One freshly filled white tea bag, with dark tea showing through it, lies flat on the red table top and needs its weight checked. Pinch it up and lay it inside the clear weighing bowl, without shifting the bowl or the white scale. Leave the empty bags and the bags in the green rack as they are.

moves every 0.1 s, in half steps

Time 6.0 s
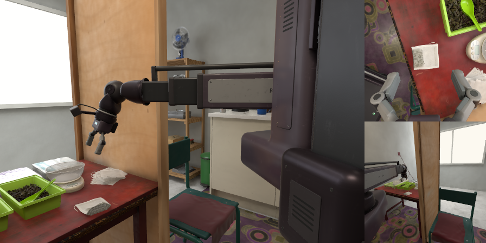C507 R430542418462592487436484575070e473498417

R500560500e494544498
R500560500e494544498
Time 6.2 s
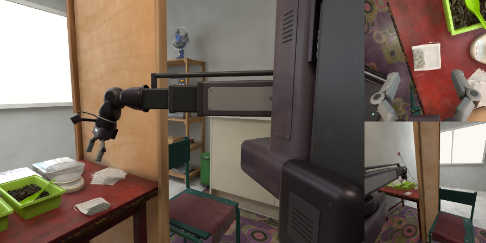C507 R430548418463592487436484575070e472503417

R500558500e497544500
R500558500e498542499
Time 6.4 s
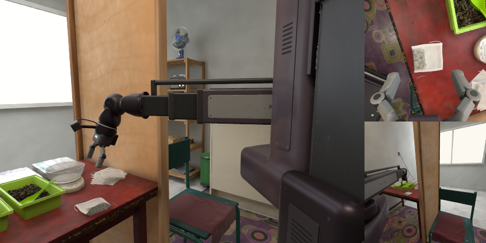C507 R430553418463592487436485575070e472508417

R500556500e498544499
R500558500e498544499
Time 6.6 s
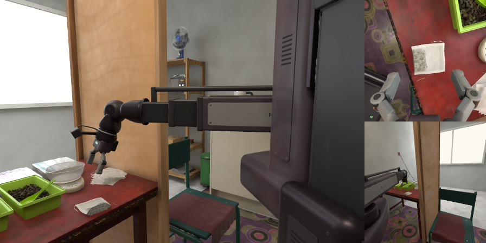C507 R430558418463592487436485575070e472513417

R500556500e500544500
R500558500e497544500
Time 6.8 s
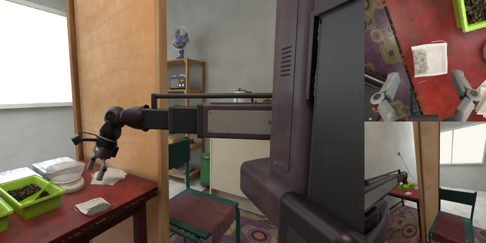C507 R430562418463592487436485575070e472518417

R500556500e500544500
R500556500e497544500
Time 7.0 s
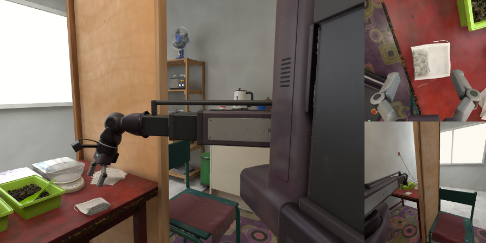C507 R430568418463592487436485575070e472523417

R500556500e499544502
R500550500e502544501
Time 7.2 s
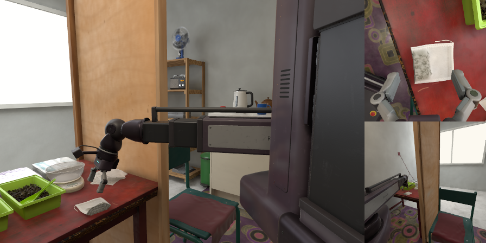C507 R430573418463592487436485575070e472528417

R500538500e503538502
R502522501e502520501
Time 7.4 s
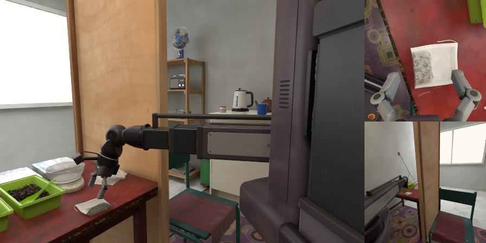C507 R430577417462592487436484575070e473533417

hold
hold
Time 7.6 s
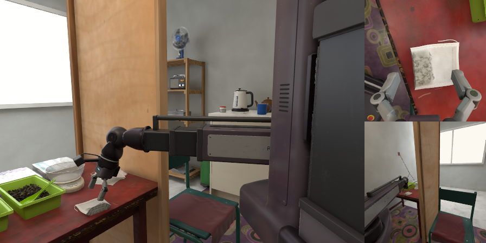C507 R430578418462591487436484575070e473533417

hold
hold
R500504500
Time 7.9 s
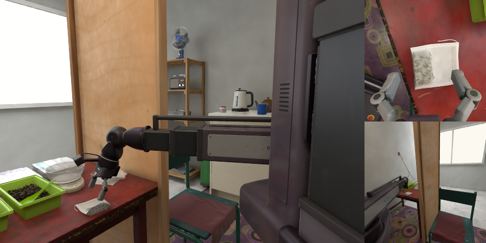C507 R430578418462591487436484575070e473533417

R500514500e497510500
R500530500e497528500
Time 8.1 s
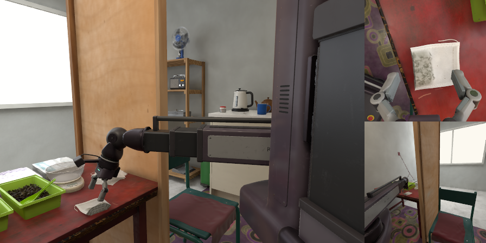C507 R430579418462591487436484575070e473534417

R500544500e497540500
R500546500e497544500
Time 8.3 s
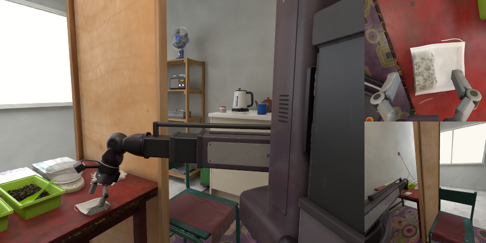C507 R430584418462591487436484575070e473538417

R500540500e497536500
R499524502e497522500
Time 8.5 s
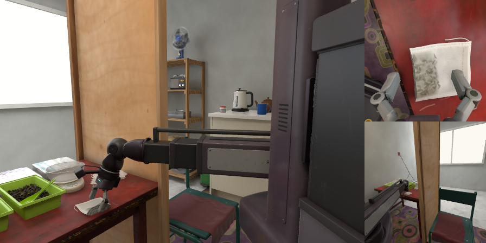C507 R430587418462591487436484575070e473543417

hold
R500502500
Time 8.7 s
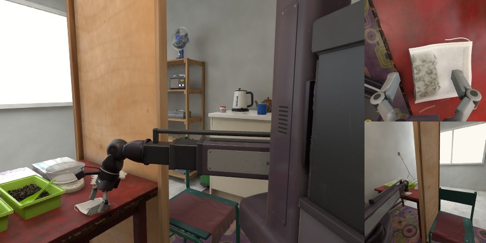C507 R430588418462591487436484575070e473544417

hold
hold
R500502500500500500460
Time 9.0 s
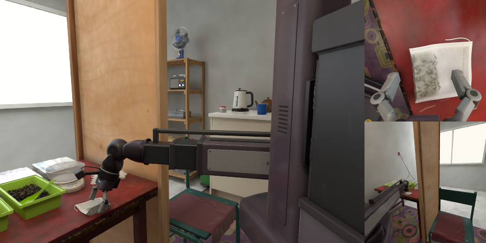C507 R430588418462592487436484575070e473544417

R500502500500500500460
R500502500500500500460
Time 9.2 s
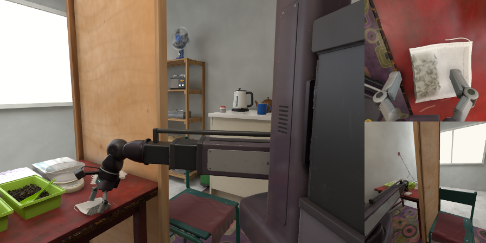C507 R430588418462592487436484575066e473544417

R500502500500500500460
R500502500500500500460
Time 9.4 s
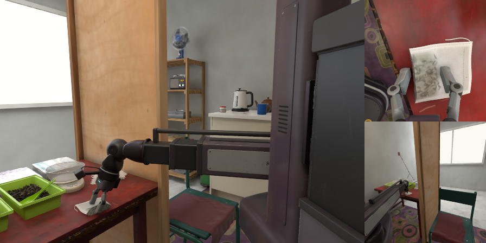C507 R430588418462592487436484575036e473544417

R500502500500500500460
R500502500500500500470
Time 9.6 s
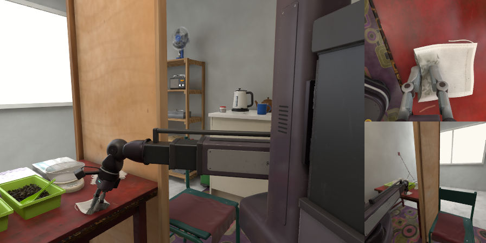C507 R430588418462592487436484575007e473544417

hold
hold
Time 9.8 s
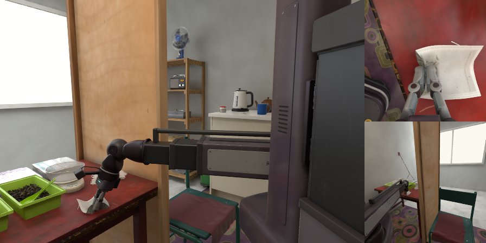C507 R430588418462591487436484575002e473544417

hold
hold
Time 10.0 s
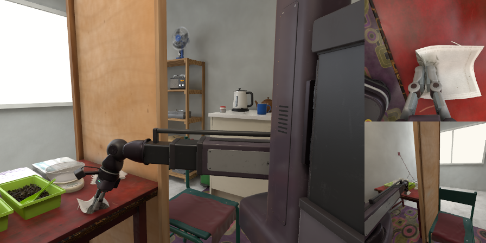C507 R430588418462592487436484575001e473544417

hold
hold
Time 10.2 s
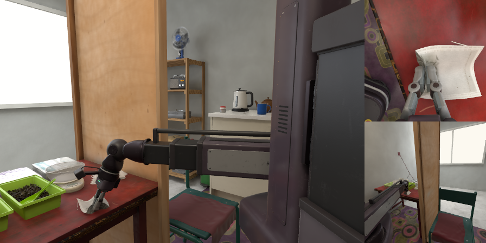C507 R430588418462592487436484575001e473544417

R500496500e500494500
R500486500e500482500
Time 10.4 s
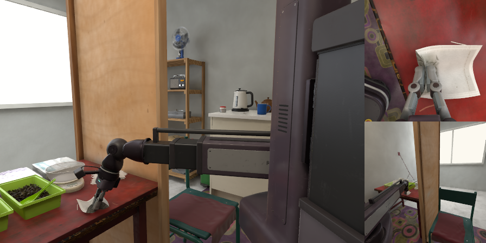C507 R430587418462592487436484575001e473543417

R500474500e500470500
R500462500e500462500
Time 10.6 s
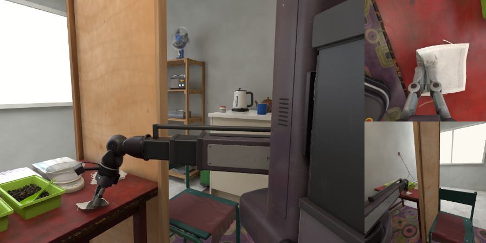C507 R430584418462592487436484575001e473540417

R500452500e502456501
R502444501e506456502
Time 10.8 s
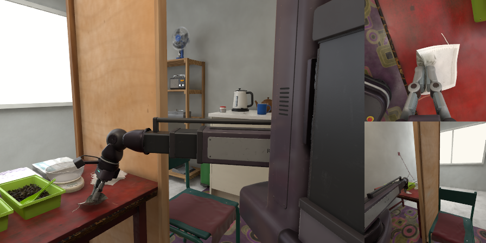C507 R430578418461591487436484575001e473535417

R502446501e504456501
R500450500e500458500
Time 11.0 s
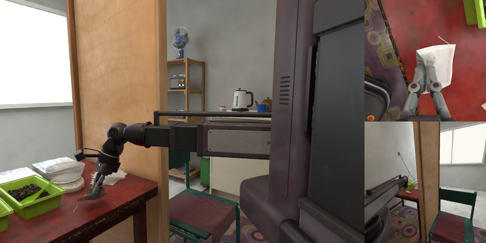C507 R430573418460591486436483575001e473530418

R500448500e499458502
R500450500e500456500
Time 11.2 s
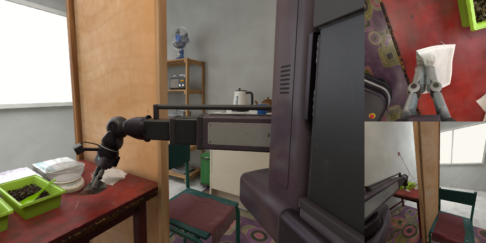C507 R430569418460591486436483575001e473525418

R500450500e499456502
R500450500e500456500
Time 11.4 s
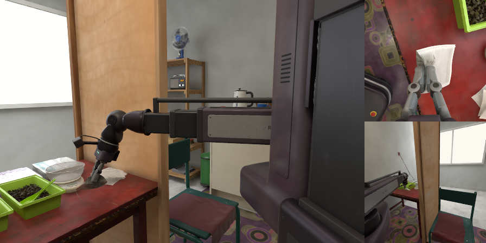C507 R430564418461591486436484575001e473520417

R500448500e500456500
R500448500e500456500
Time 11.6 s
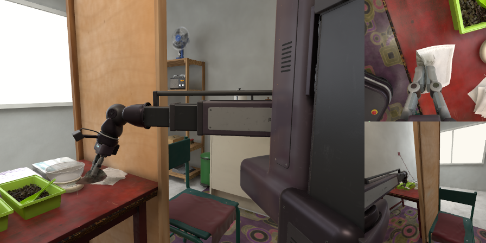C507 R430558418460591486436483575001e473515417

R500450500e499456502
R500450500e499456502
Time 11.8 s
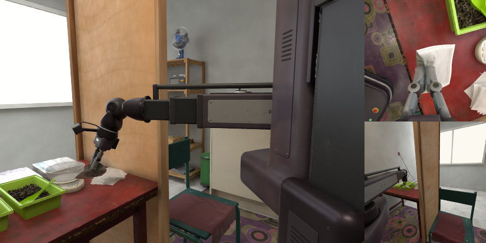C507 R430553418461591486436484575001e473510417

R500448500e500456500
R500454500e497456500
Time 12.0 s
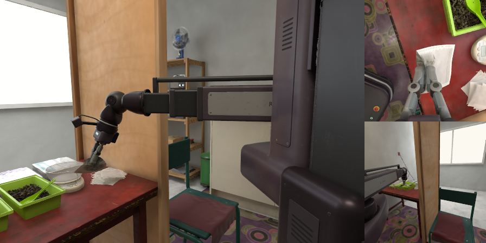C507 R430548418461591486436484575001e473505417

R499464502e493458499
R499478502e494472501
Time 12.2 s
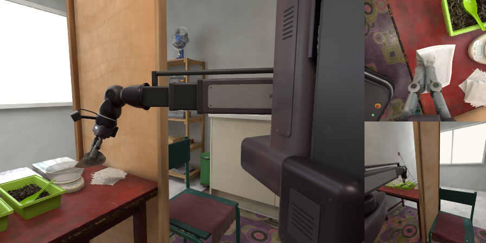C507 R430544418462592487436484575001e473500417

R500494500
hold
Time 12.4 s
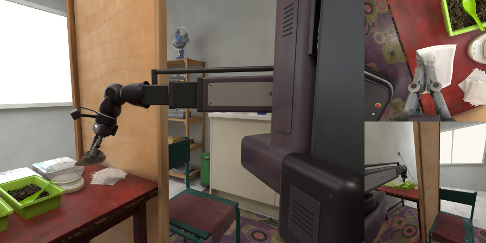C507 R430544418462592487436484575001e473499417

hold
hold
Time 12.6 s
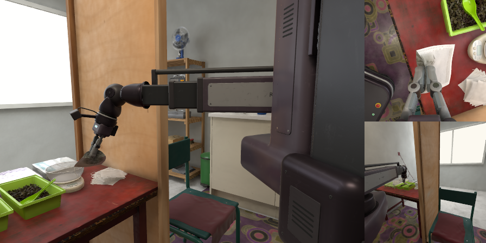C507 R430544418462592487436484575001e473499417

hold
hold
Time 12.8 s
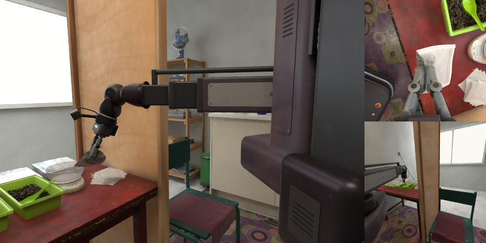C507 R430544418462591487436484575001e473499417

hold
hold
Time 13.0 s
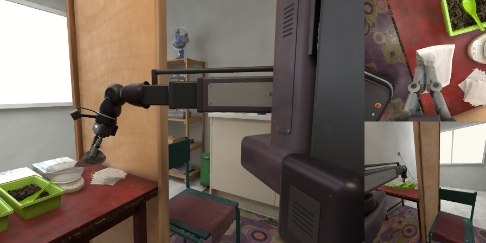C507 R430544418462591487436484575001e473499417

hold
hold
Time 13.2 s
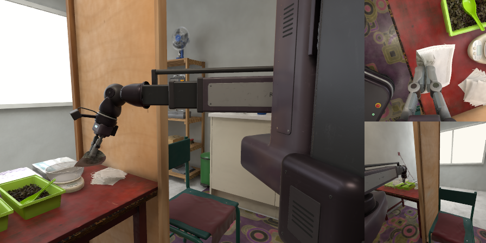C507 R430544418462591487436484575001e473499417

hold
hold
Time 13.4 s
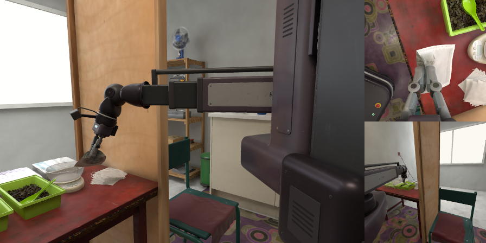C507 R430544418462591487436484575001e473499417

hold
hold
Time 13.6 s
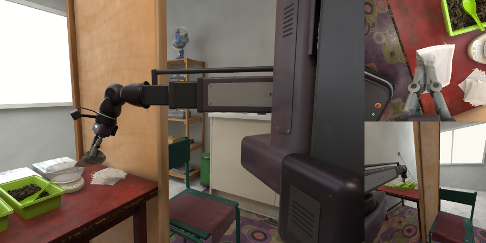C507 R430544418462591487436484575001e473499417

hold
hold
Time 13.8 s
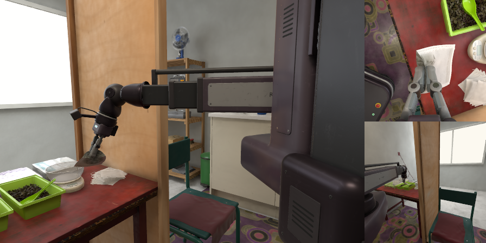C507 R430544418462591487436484575001e473499417

hold
hold
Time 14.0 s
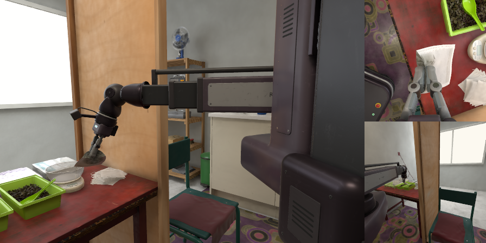C507 R430544418462591487436484575001e473499417

hold
hold
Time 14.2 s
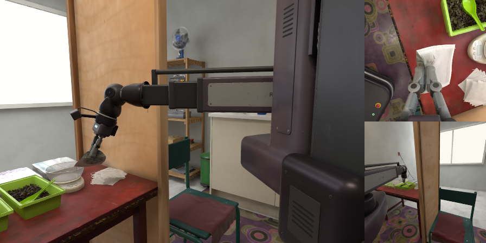C507 R430544418462591487436484575001e473499417

hold
hold
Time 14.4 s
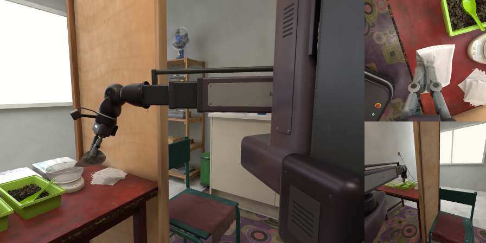C507 R430544418462591487436484575001e473499417

R486502514501506498500
R468504531501512498500
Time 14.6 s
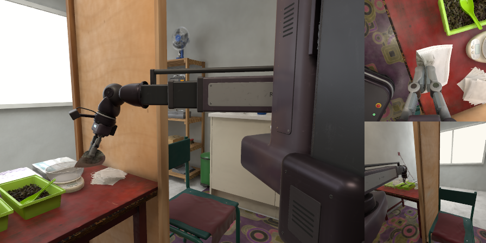C507 R428543420462592489438484577001e471499418

R450504544501516498500
R439504554501520498500
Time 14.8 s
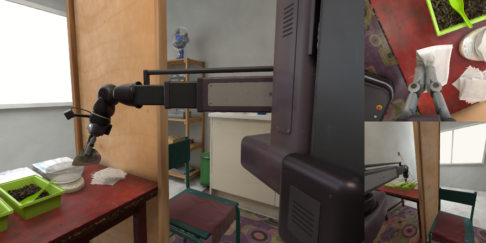C507 R422544425462592491443484581002e466499421

R429504564501524498500
R422504569503526500500
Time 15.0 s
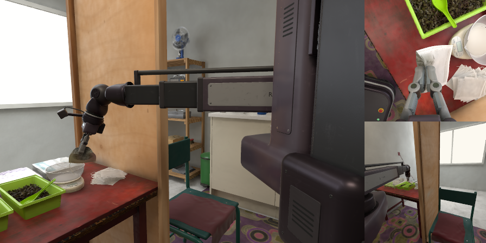C507 R414544432462592495451484586002e458499426

R421504570503528500500
R423502571503528500500
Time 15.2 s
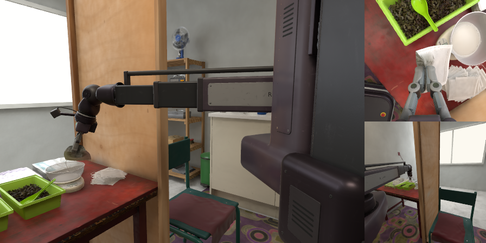C507 R405544440462593500460484590002e449499430

R421502573503528502500
R421502570503528502500
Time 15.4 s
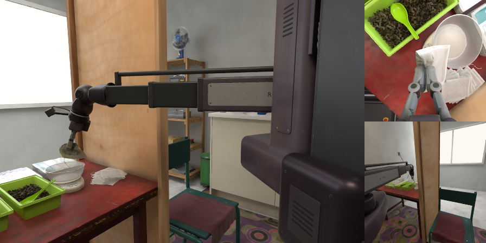C507 R396544448462592505470483594002e440499436

R428502565503526502500
R436500559503522502500
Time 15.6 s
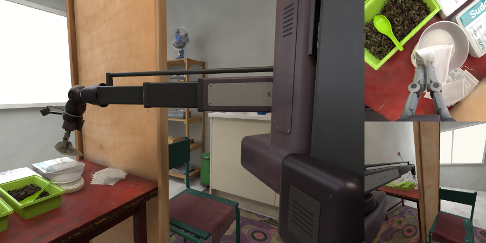C507 R388544455462592510479481596002e432499440

R449500549503518502500
R459500539502514504500
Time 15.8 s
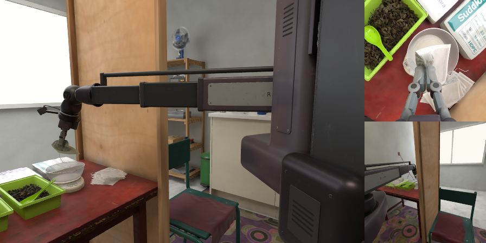C507 R383543460462592513486480597002e426499444

R472502526500510503500
R482502516500506500500
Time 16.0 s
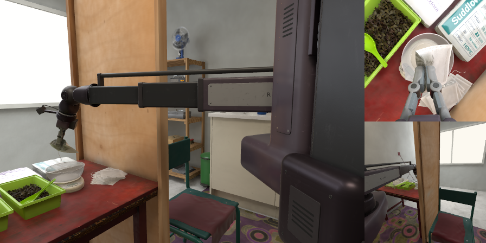C507 R380543462461591514489480597002e423499446

R491502508500504500500
hold
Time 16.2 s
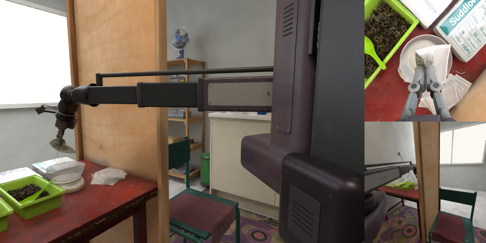C507 R379543463462591514490481598002e421499447

hold
hold
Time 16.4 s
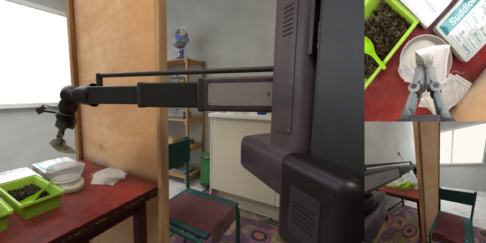C507 R379543463462591515490480598002e421499447

R500508500e501506498
R500520500e501518498
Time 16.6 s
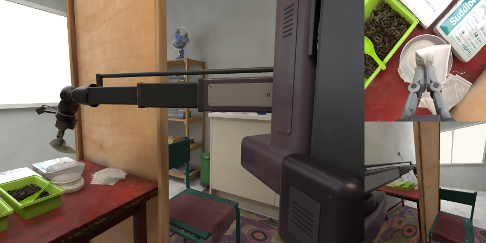C507 R379544463462591515490480598002e421499447

R500534500e501532498
R500546500e498540499
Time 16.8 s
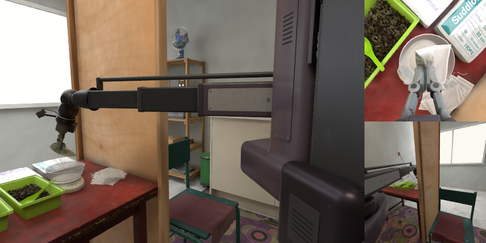C507 R379548463462591515490480598002e421503447

R500556500e496544499
R500560500e494544501
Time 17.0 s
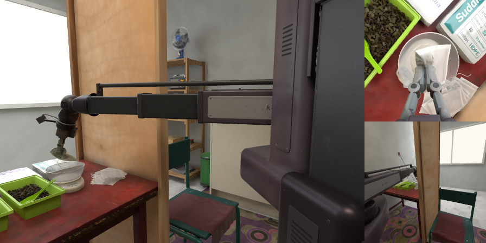C507 R379553463463592514490481598002e421508447

R500558500e497544500
R500558500e498542499
